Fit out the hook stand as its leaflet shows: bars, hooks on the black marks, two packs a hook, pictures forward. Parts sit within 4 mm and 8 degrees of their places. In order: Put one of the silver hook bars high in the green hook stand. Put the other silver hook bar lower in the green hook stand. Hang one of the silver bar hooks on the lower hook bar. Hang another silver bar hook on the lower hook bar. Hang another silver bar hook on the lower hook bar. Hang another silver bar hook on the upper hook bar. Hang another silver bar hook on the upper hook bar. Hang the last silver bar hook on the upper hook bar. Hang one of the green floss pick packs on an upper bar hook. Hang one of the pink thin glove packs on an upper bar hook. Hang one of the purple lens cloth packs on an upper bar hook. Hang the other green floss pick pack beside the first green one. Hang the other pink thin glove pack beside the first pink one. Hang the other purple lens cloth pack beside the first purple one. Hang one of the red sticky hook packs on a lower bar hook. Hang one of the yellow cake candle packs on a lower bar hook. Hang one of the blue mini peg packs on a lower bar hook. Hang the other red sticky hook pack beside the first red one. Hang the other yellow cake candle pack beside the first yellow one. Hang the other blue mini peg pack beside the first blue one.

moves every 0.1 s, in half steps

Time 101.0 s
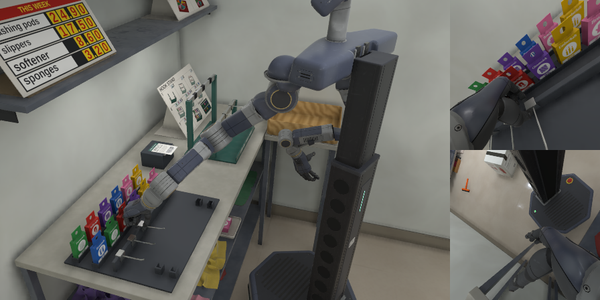C531 R613742622568543560508576436096t515488623i521606624m504606625r487607622l472604602e646685598 L433724494500600500596500471005t515468624i516440626m506457572r490460564l479460558e499664546

Lm500500497r500500497
Lt502480493i503520492m500500497r500500497l501500498
Li502521492m500500497l501500498
Lm500500497r500500497l500500498
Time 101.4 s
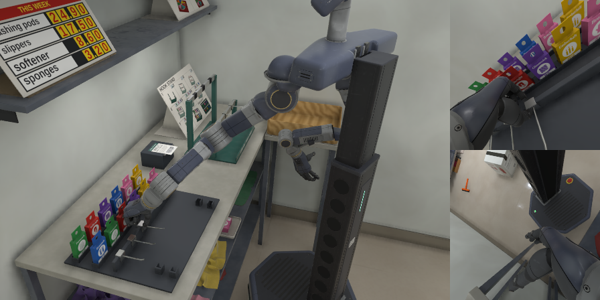C531 R613742622568543560508576436096t515488623i521606624m504606625r487607622l472604602e646685598 L433724494500600500596500471004t515468624i517440626m506457569r490460561l479460555e499664546

Lm500500497r500499497l500500498
L502494499
L502480499m500500497r500499498l500499498
L504464501
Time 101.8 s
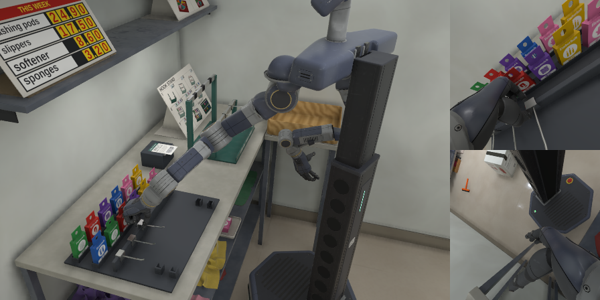C531 R613742622568543560509576436096t515488623i521606624m504606625r487607622l472604602e646685598 L433721494500600500596500471004t515468624i516440626m506456565r490459558l479460553e499663547

L505456503
L506454507m500499498r500499499l500499499
L512462524
L520472544e516498543
